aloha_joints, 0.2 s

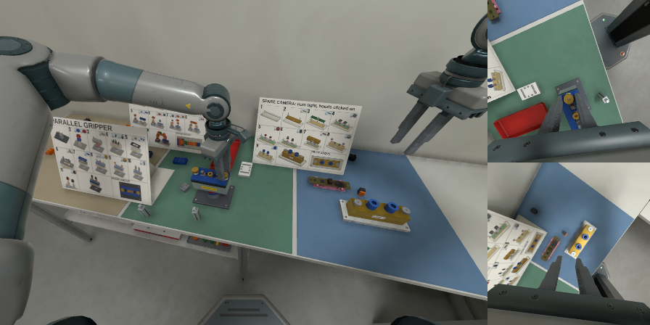R joints 100 69 -76 110 -78 111 120, 499 -441 306, 0 0 -100, -97 -23 0, 34. L joints 105 25 -107 113 -81 75 150, 525 66 155, 0 0 -100, -90 43 0, 31. Torso joints 728. Base. Head 0 46. Camera 136 -2 612, 69 0 -72, 0 -100 0
[1.839, 0.431, -1.871, 1.974, -1.418, 1.307, 2.615, 0.24, 1.749, 1.213, -1.322, 1.924, -1.363, 1.935, 2.099, 0.27, 0.728, 0.000, 0.000, 0.000, 0.000, 0.801]

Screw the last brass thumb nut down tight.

[1.839, 0.430, -1.872, 1.974, -1.417, 1.307, 2.627, 0.24, 1.749, 1.213, -1.322, 1.924, -1.363, 1.935, 2.099, 0.27, 0.728, 0.000, 0.000, 0.000, -0.001, 0.801]
